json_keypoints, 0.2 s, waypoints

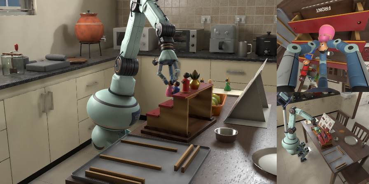R 333 -358 949, 20 -36 -91, 84 54 -3, 21, tips 0 -17 146, 16 10 146, -17 10 147. Base. Camera 709 -1805 1261, -34 91 -24, 94 34 -1
{"arm": {"points": [309.0, -314.5, 1058.2, 315.7, -368.6, 949.4, 349.9, -346.7, 948.2], "thumb": [0.0, -16.8, 146.1], "index": [15.8, 9.6, 145.9], "middle": [-17.0, 9.9, 146.5]}, "base": [0.0, 0.0, 0.000]}

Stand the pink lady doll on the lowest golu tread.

{"arm": {"points": [301.0, -403.3, 1042.8, 306.1, -455.9, 934.3, 329.6, -445.4, 933.4], "thumb": [0.0, -9.5, 142.9], "index": [5.9, 4.5, 141.1], "middle": [-6.4, 3.0, 141.2]}, "base": [-0.1, 0.2, 0.000]}
